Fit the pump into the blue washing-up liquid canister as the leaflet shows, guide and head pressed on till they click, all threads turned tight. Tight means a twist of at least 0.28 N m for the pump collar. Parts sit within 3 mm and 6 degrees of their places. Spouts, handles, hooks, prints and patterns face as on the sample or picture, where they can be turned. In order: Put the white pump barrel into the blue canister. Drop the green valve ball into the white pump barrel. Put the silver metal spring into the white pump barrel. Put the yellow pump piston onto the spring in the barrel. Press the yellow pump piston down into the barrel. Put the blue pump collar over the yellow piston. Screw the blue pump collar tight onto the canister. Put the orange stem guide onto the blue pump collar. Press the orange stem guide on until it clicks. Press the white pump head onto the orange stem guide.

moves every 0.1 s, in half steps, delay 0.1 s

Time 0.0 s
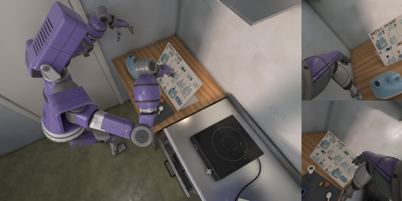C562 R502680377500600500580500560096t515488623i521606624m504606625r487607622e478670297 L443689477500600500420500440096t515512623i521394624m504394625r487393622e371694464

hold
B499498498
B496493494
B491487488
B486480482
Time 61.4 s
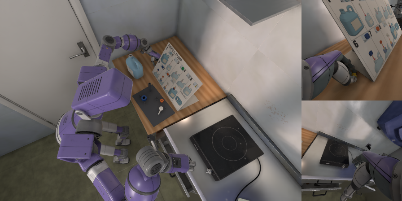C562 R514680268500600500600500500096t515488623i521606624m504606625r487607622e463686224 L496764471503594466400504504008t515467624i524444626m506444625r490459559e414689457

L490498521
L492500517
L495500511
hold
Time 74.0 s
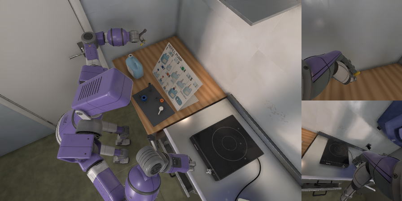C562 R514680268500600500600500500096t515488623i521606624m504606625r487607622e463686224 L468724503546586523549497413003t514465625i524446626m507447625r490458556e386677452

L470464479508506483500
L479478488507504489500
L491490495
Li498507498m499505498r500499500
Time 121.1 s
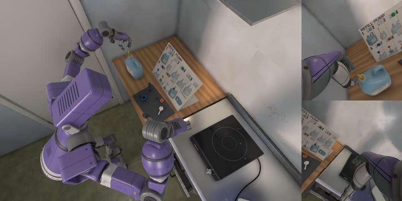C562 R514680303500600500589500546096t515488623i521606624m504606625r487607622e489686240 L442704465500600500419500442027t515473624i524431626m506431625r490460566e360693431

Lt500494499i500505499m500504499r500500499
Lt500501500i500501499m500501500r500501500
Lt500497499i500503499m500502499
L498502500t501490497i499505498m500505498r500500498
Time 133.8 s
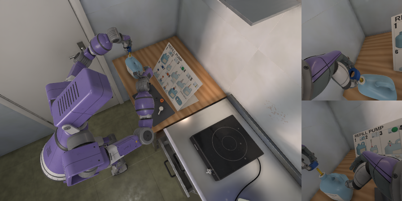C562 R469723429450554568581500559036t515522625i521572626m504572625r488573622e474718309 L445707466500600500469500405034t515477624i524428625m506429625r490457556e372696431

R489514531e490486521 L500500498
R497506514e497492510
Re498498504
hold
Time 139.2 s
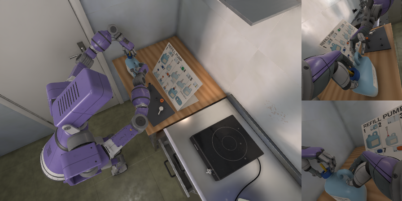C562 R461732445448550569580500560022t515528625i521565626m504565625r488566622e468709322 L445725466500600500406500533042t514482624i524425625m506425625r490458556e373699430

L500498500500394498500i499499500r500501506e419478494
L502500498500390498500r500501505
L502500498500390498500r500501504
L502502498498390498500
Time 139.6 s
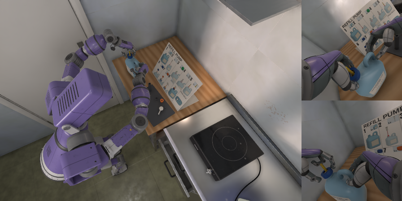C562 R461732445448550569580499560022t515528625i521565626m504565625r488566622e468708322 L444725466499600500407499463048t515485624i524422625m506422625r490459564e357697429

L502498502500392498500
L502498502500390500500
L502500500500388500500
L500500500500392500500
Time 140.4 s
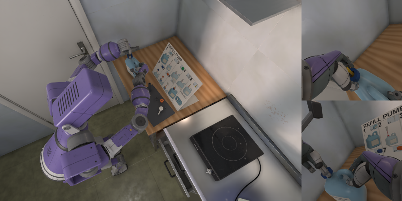C562 R461732445448550569580500560022t515528625i521565626m504565625r488566622e468709322 L445725466500600500521500402048t515485624i523422625m506422625r490460565e380702429

L498500500500444500500e531412507
L498500502500438500500e538418498
L498500502500436500500e545426491
L498502500500426502500e560430482
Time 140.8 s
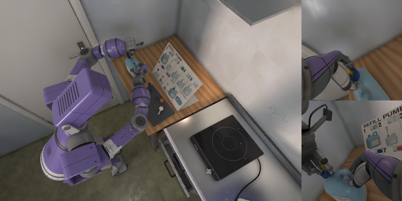C562 R461732445448550569580499560022t515528625i521565626m504565625r488566622e468709322 L445725466500600500558500419048t515485624i523422625m506422625r490460566e387687430

L498502500500410502500e582438472
Re500496500 L500498500500408500500e591450463
Re502504500 L500500500500422500500e579472462
L498498502500452500500
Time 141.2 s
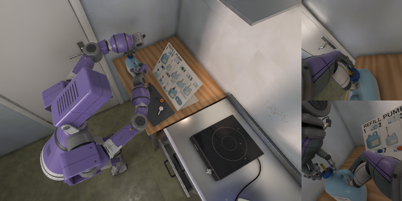C562 R461732445448550569580500560022t515528625i521565626m504565625r488566622e468708322 L445725466500600499594500465048t515485624i523422625m506422625r490460566e402674425

L498498500500478500500
hold
L500502500
hold
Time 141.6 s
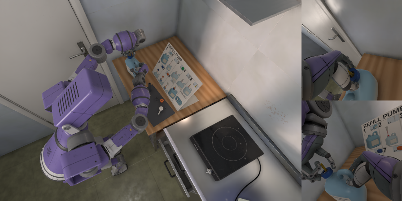C562 R461732445448550569580500560022t515528625i521565626m504565625r488566622e468708322 L445725466500600500599500486048t515485624i523422625m506422625r490460566e408673421

hold
L500502500t500494500i500505500m500505500
L500504500t500489500i500511500m500511500
L500506500t500495500i500502500m500502500
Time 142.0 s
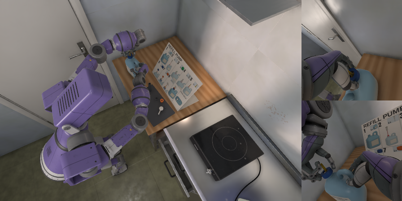C562 R461732445448550569580499560022t515528625i521565626m504565625r488566622e468708322 L445725466500600500599500486046t515484624i523423625m506423625r490460566e408674421

L500506500500502500500t500501500i500501500m500500501
L500504500500520500500t500493498i500503499m500503499e479486506
L498502500500544500500t501485497i499509499m500508498r500500497
L498500500500574500500t502478495i499511498m500511497
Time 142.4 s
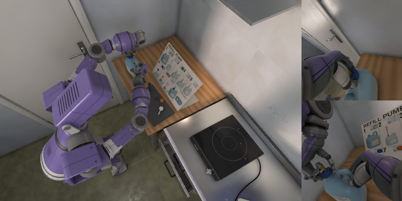C562 R461732445448550569580500560022t515528625i521565626m504565625r488566622e468709322 L445726466500600500597500477036t515479624i524428625m506428625r490460565e407673422

L498500500500596500500t501479495r500500497
L498500500500608500500t501478495i499511498m500510497r500500497e400480526
L498500500500608500500
L500502500500608500500r500500497
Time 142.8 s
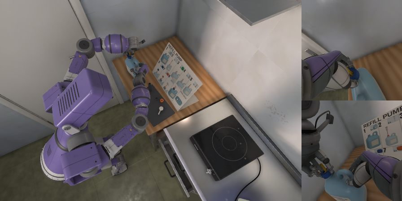C562 R461732445448550569580499560022t515528625i521565626m504565625r488566622e468709322 L445726466500600500561500421034t516478624i524430625m506429625r490460561e390668427

L500500500500608500500t500478494r500499497
L498500500498608500500
L500502500498610500500
L498502500500610498500r500499498
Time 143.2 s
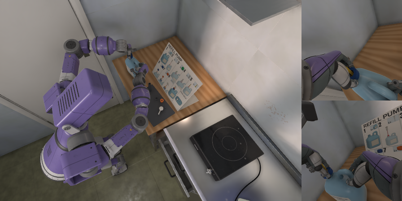C562 R461732445448550569580500560022t515528625i521565626m504565625r488566622e468709322 L445726466499600500489499401034t516478624i524429626m506429625r490459558e370671430

L498500502500610498500
L498502502500604498500
L498502502500598500500
L498502502498596500500
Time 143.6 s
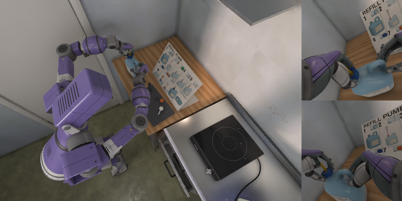C562 R461732445448550569580500560022t515528625i521565626m504565625r488566622e468709322 L445726466500600500424500435033t515477624i524429626m506429625r490458556e355679430

L498502502498596500500
L498502502498596500500
L498502502500598500500
L500502502500594500500
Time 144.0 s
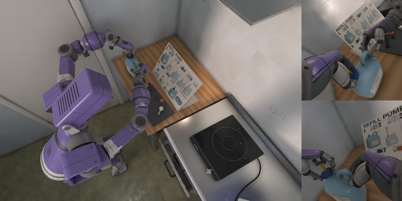C562 R461732445448550569580499560022t515528625i521565626m504565625r488566622e468709322 L445726466499600500400499497033t516477624i524429626m506429625r490458556e356680430

L500500502500578498500
L500500502498558500500
L500500500498530500500
L500500500500512502500
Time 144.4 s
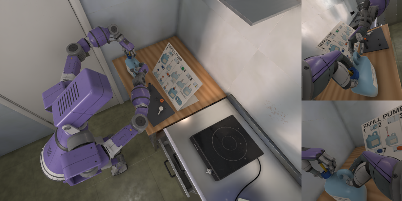C562 R461732445448550569580500560022t515528625i521565626m504565625r488566622e468709322 L445727466500600499411501545034t516477624i524429626m506429625r490458556e369679431

L500500500
hold
Lt500487497i499508498m500507498r500499500
L500498502t500497500i500502500m500502500r500499500
L500496502t500501500i500499500m500499500r500501500
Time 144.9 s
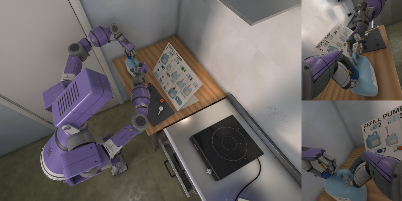C562 R461732445448550569580500560022t515528625i521565626m504565625r488566622e468709322 L445726466500600500412500547034t516478624i524429626m506429625r490457556e372679431

Re500498500 Lt500501500i500498500m500498500r500501500e500490500
L500494500500492500500t500501500i500498500m500498500
L500496500500474500500t500502500i500498500m500498500
L500500500500450500500t500506500i499494500m500495500r500501502
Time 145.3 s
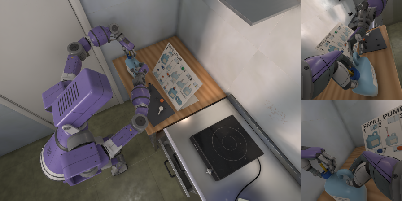C562 R461732445448550569580499560022t515528625i521565626m504565625r488566622e468708322 L445725466500600500410500544039t516480624i524427626m506426626r490458556e371678431

L498500500500426500500r500501505
L498498500500410500500t499503500r500501505
L500498498500404500500i500500499r500501506
L502500498500402498500r500500505
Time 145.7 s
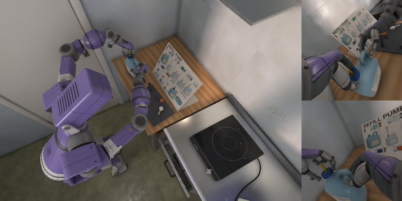C562 R461732445448550569580500560022t515528625i521565626m504565625r488566622e468708322 L444726466499600500400499492049t515485624i524421626m506421626r490459561e359679430

L502500500500404498500r500500504
L500500500500406500500
L500500502500402500500
L502500502502396500500
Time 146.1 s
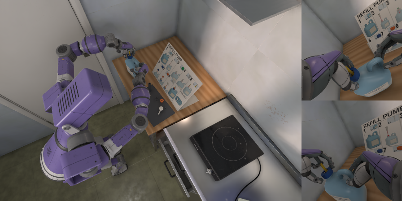C562 R461732445448550569580499560022t515528625i521565626m504565625r488566622e468708322 L445726466500600499427499431048t515485624i524422625m506421626r490460566e354680429

L502500502502390500500e569476509
L502500500500388502500
L500500502500388502500e599470502
L500502500500390502500e606470495
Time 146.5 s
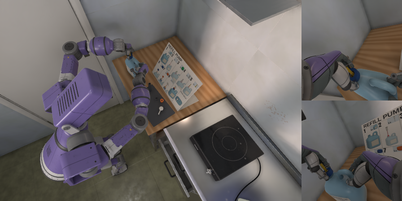C562 R461732445448550569580499560022t515528625i521565626m504565625r488566622e468708322 L445726466500600499495499400048t515485624i524422625m506421626r490460566e365676431

L500500500500390502500
L500498500500390502500
L500500500500390502500e604498477
L500502498500392502500
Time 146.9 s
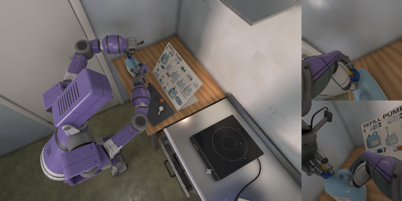C562 R461732445448550569580500560022t515528625i521565626m504565625r488566622e468709322 L445726467500600500566500425048t515485624i524422625m506421626r490460566e386672429

L500500498500400500500e595506468
L500502498500422500500
Re500502500 L500498500500446500500e557500472
L500498500500476500500
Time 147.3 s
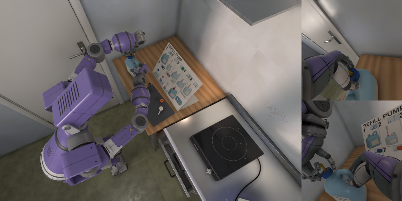C562 R461732445448550569580500560022t515528625i521565626m504565625r488566622e468709322 L445726466500600500598500481048t515485624i524422625m506421626r490460566e405674423

hold
hold
hold
L500502500t500495500i500505501m500506500
L500504500t500489500i500510501m500511500
